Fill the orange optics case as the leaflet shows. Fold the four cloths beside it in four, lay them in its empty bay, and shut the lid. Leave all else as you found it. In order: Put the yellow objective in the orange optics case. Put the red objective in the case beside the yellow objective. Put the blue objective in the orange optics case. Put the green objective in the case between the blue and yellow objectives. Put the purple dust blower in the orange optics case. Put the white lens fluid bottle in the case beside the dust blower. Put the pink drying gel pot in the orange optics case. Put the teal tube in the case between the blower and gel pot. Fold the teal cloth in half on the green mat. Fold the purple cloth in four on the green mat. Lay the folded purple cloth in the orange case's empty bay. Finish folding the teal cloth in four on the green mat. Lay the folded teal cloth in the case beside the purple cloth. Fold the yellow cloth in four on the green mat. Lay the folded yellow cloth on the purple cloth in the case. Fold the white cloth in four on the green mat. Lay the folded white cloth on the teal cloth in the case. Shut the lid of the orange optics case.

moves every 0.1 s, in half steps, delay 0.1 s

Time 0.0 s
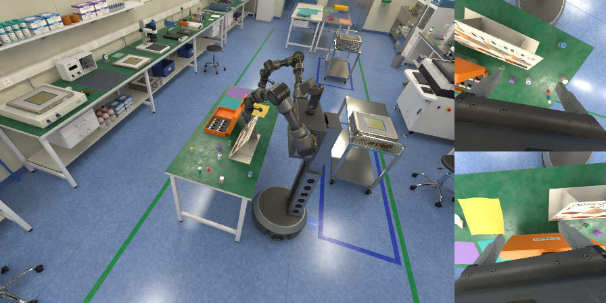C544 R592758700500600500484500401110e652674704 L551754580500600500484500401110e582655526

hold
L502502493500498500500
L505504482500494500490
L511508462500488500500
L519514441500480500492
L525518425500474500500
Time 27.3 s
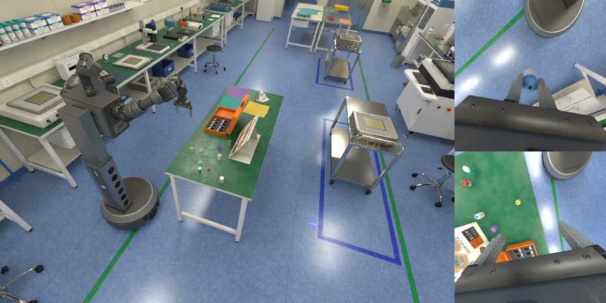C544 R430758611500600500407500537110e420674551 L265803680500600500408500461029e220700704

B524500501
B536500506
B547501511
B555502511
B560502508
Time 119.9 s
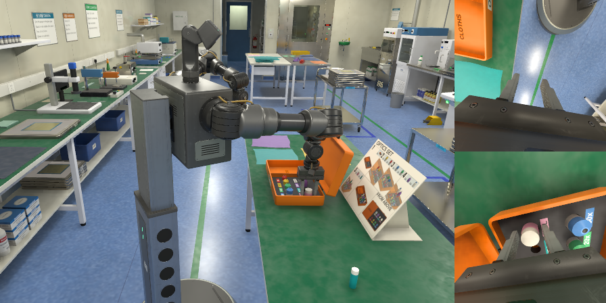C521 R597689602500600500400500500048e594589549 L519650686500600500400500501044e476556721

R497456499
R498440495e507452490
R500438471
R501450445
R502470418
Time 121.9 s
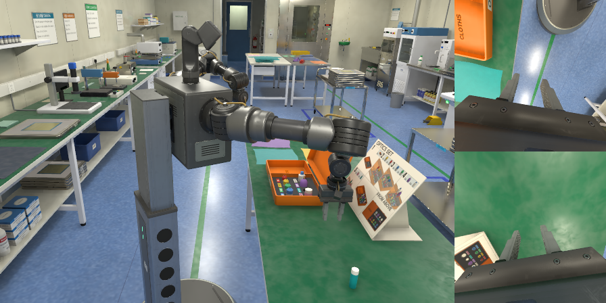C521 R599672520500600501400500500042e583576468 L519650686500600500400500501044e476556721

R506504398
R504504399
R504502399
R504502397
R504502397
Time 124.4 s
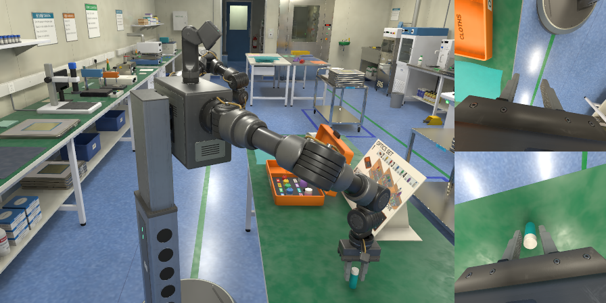C521 R602689465500600500400500500033e558584442 L519649686500600500400500501044e476556721

R500500500500500500497
hold
R500500500500500500497
hold
R498500501500500500497
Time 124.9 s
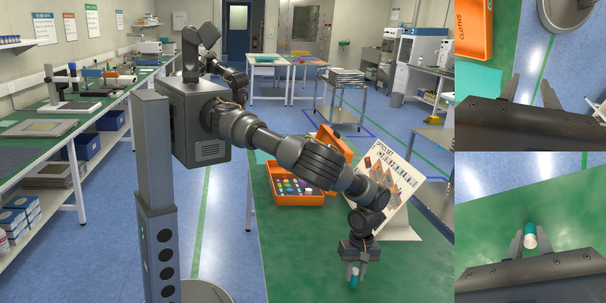C521 R602689465500600500400500500027e558584442 L519649686500600500400500501044e476556721

hold
R500500500500500500497
hold
R500498500500500500497
hold
hold
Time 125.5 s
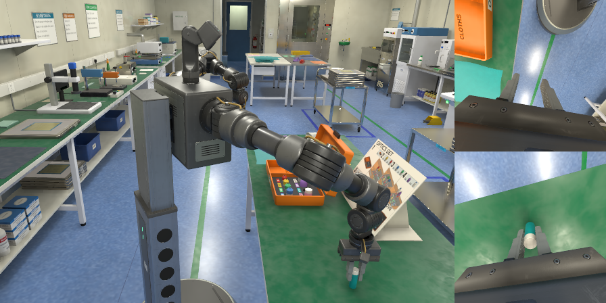C521 R602689465500600500400500500021e558584442 L519649686500600500400500501044e476556721

R500500500500500500497
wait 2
R499490503
R499478503
R499458503
R500442509
R498440534
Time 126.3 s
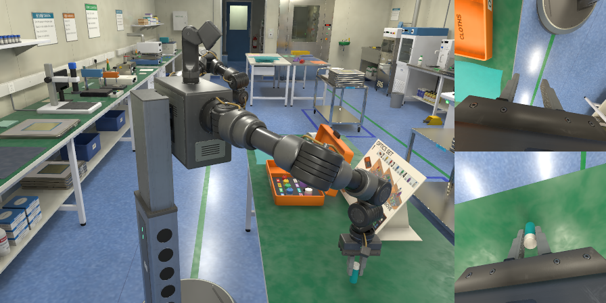C521 R602683466500600500400500500021e556583441 L519649686500600500400500501044e476556721

R496448559
R496466583
R495482595
R495490599
R493490600
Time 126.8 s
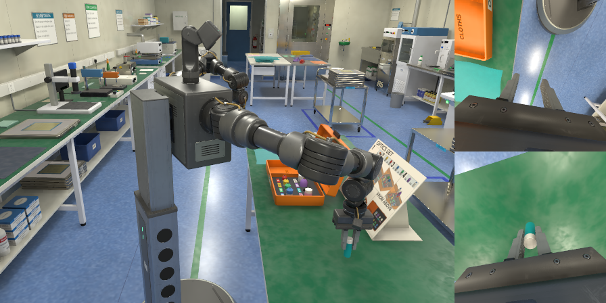C521 R601673485501600500400501500021e560581444 L519649686500600500400500501044e476556721

R492490598
R493488600
R494488602e559488566
R493490600e558484570
R493490600
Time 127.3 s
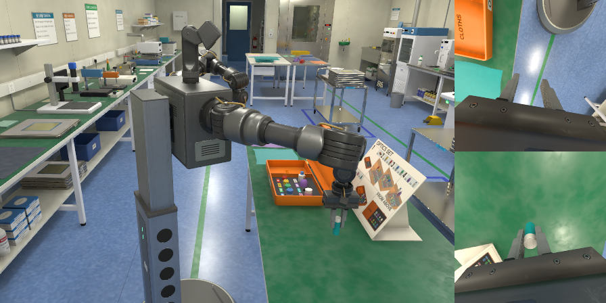C521 R599670511500600500400500500021e576579458 L519649686500600500400500501044e476556721

R493490600
R495490599
R494490597e546478591
R495490599e542472597
R497492598e536480598
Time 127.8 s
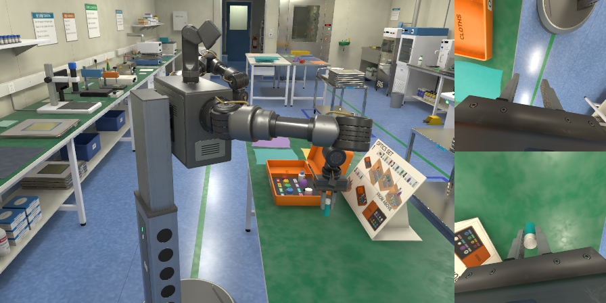C521 R598668538500600500400500500021e590576480 L519649686500600500400500501044e476556721

R495494599e530492594
R495494599
R497496600
R499496599
R497498600e508496595
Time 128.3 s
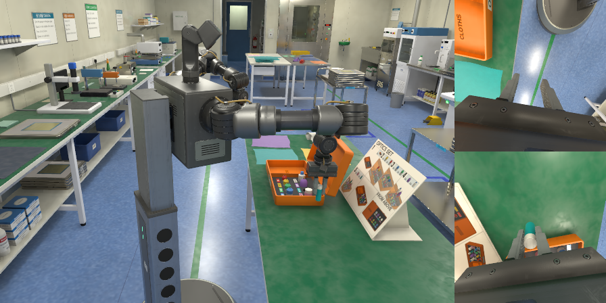C521 R597666565500600500400500500021e597573507 L519649686500600500400500501044e476556721

R497500600e501482603
R499500599e495480604
R499498599
R499498599
R498500597
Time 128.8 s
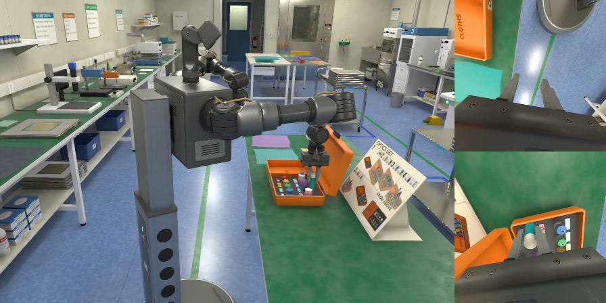C521 R596666591500600500400500500021e597571534 L519650686500600500400500501044e476556721

R498502597
R499508595
R500524566
R501542535
R504548509
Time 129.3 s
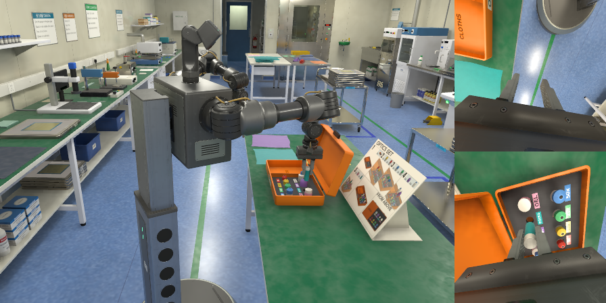C521 R596670613500600500400500500021e591575557 L519650686500600500400500501044e476556721

R504546498
R503532497e501516506
R500520500
hold
hold
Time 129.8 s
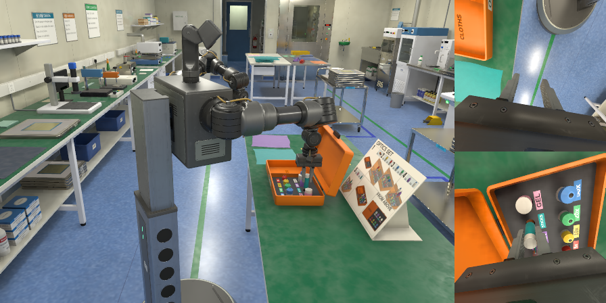C521 R597679614500600500400500500021e590581560 L519649686500600500400500501044e476556721

hold
hold
hold
R500502500
R500504500
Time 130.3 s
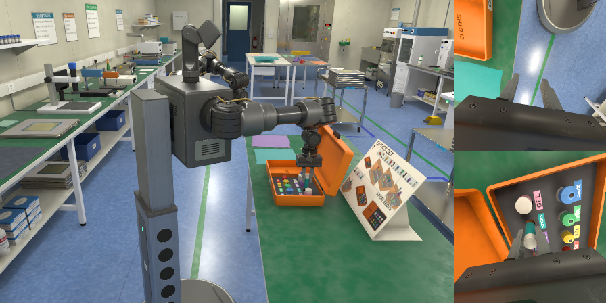C521 R597679614500600500400500500021e590582560 L519649686500600500400500501044e476556721

R498506501
R498508501
R499512498
R499514498
R500514500
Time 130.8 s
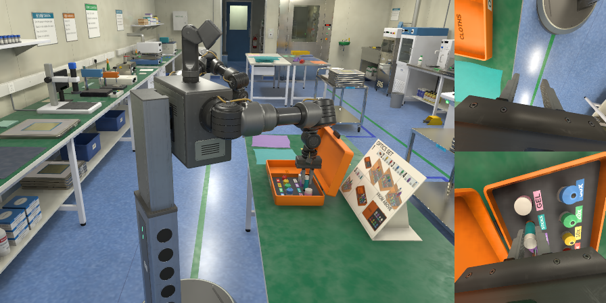C521 R596681614500600500400500500021e590583560 L519649686500600500400500501044e476556721

R500514500
R500514500
R500514500
R500514500
R500512500
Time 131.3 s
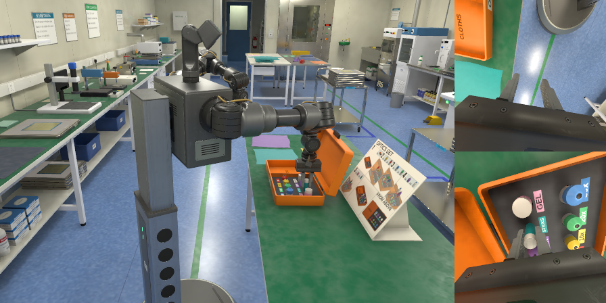C521 R596685614500600500400500500021e589586561 L519649686500600500400500501044e476556721

R500510500
hold
hold
R500500500
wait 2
R499500498500500500517
hold
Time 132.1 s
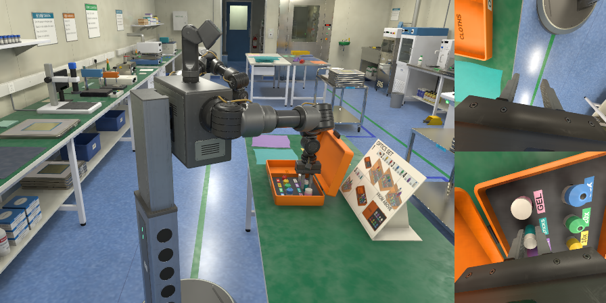C521 R596687614500600500400500500021e589588561 L519650686500600500400500501044e476556721

hold
hold
hold
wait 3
R500490500
R500478500
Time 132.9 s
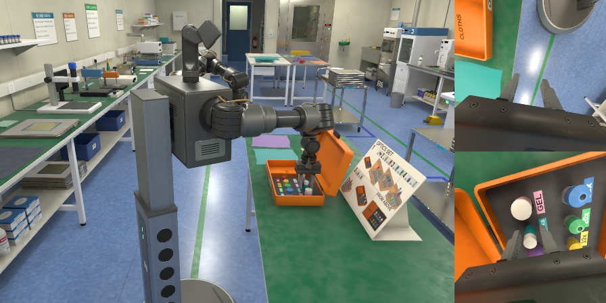C521 R596687614500600500400500500038e589588561 L519649686500600500400500501044e476556721

R500456500
R499438498
R498426495
R495424485500498500503e509442476
R491430460498486501500e513440461
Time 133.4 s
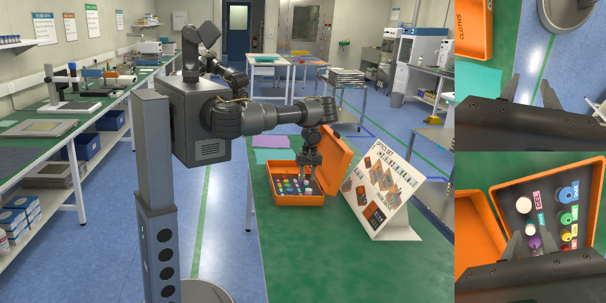C521 R596675614500600500400500500038e591579558 L519650686500600500400500501044e476556721

R483438435498474501505e519444436
R481446421500470500500
R482454412500468500508
R481454410499468503500
R480456412499468503511
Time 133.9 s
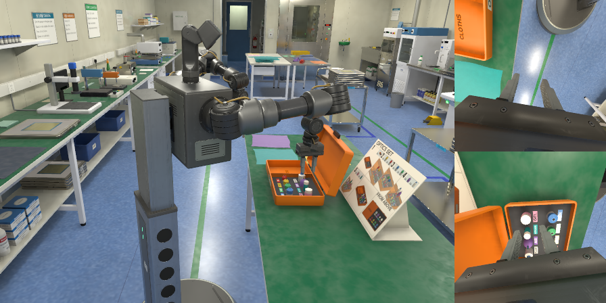C521 R592659597501600500402501479038e595565541 L519650686500600500400500501044e476556721

R480460419498470501500
R482464427498474501500
R486474445498480501500e496474449
R491484467498488501500
R497494484499494503500
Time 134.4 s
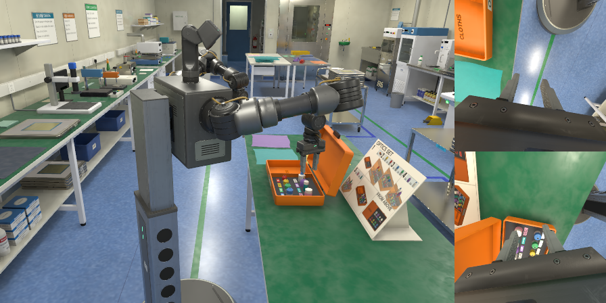C521 R588648577501600500410501456049e596557521 L519649686500600500400500501044e476556721

R500498496
R500500500500500500500
hold
hold
hold
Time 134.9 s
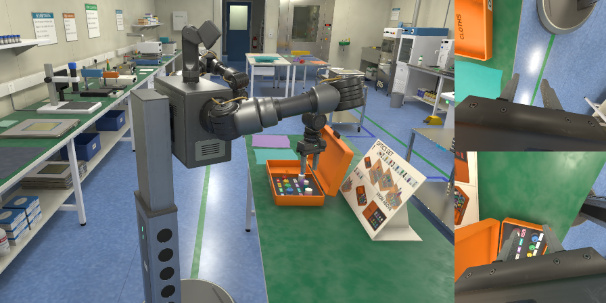C521 R588648575500600500411500454049e596556519 L519650686500600500400500501044e476556721

B500500504
B500500512
B500500522
B500500531
L496500502 B500500539
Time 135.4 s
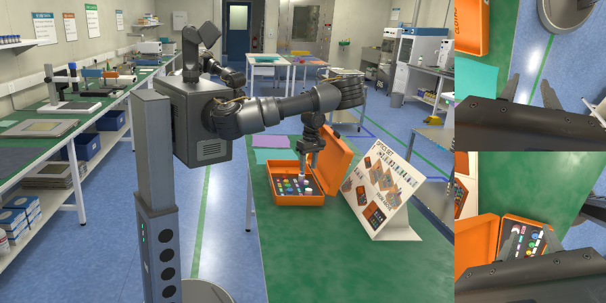C521 R587648581500600500414500450049e597556524 L514649688500600500400500496044e471556722

R499500503 L496500502 B500500546
R499500503 B500500552
L498500501 B500500559
B500500565
R498498501 B500500571
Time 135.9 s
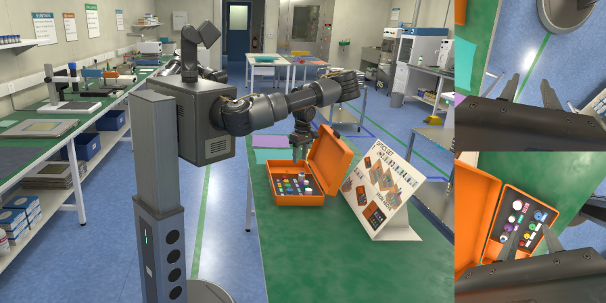C521 R583648606500600500425500434049e603556550 L490649697500600500403500477044e443556722

B500500575
R498498501500498500500 B500500578
B500500580
B500500583
B500500583
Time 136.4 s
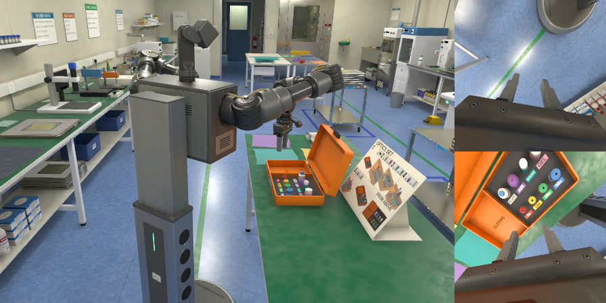C521 R567647640500600500447500415049e603556591 L452650700500600500413500450044e401556711

L497500499500498500500 B500500583
B500500582
B500500579
B500500576
B500500571
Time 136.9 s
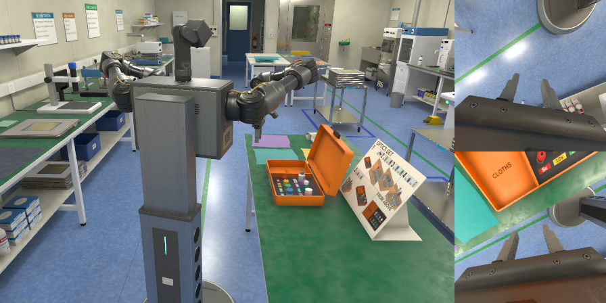C521 R540647669500600500476500403049e589556634 L412650692500600500433500426044e360556687

B500500566
B500500560
L503498501 B500500554
B500500547
B500500540
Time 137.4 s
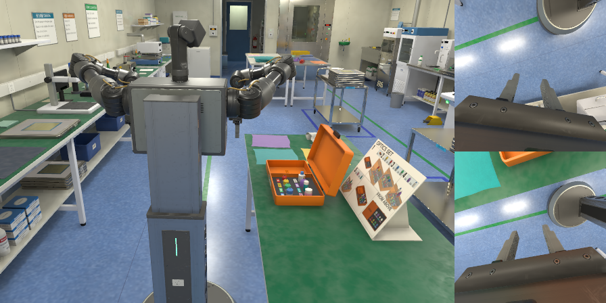C521 R515647686500600500498500400049e570556664 L385649679500600500452500413044e335556661

R502500499 L502500499 B500500532
L502500499500502500500 B500500523
R504500498 L503500501 B500500514
R504500498500502500500 B501500506
B504500501
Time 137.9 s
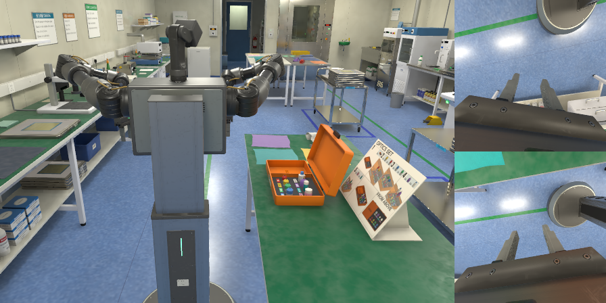C521 R504647690500600500508500400049e559556675 L376650672500600500459501409044e326556647

L503500501 B509500499
R501502502 B516500499
B523500500
B529500500
B535500500
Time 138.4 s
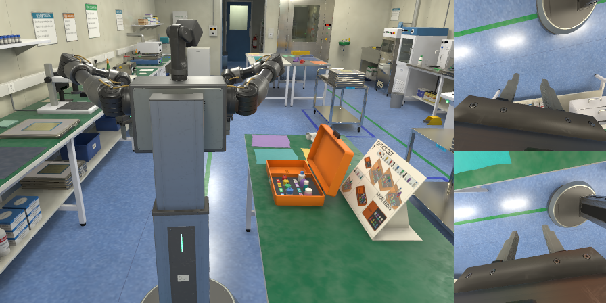C521 R504647698500600500507500400049e559556682 L376649680500600501459501409044e326556653

B541500500
B547500501
B552500501
B556500500
B561500500
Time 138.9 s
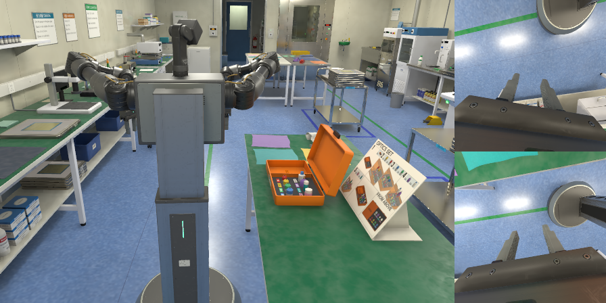C521 R502647723500600500507500400049e557556705 L374649704500600501459501409044e324556676

B564500500
B568500500
B569500500
B571500501
B573500501
